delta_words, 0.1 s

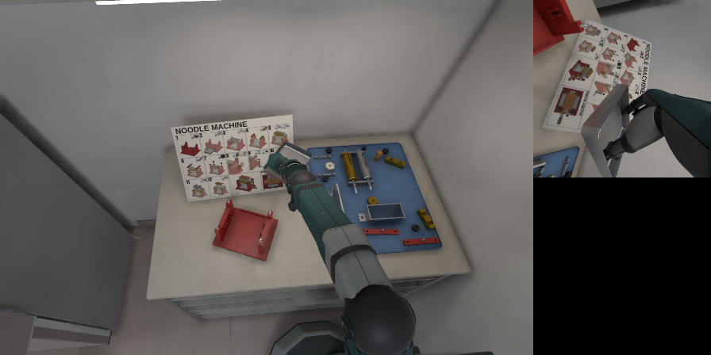R 71 776 540, 39 71 58, -83 -1 56, 50, tips 16 3 127, 16 93 127, 6 44 74. Base. Camera 1012, 0 85 53, 100 0 0

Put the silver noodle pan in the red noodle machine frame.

R left 16 up 50 near 13 tipnear 1 tipleft 1 open 45t500459482i499543476m500500500 B500500500
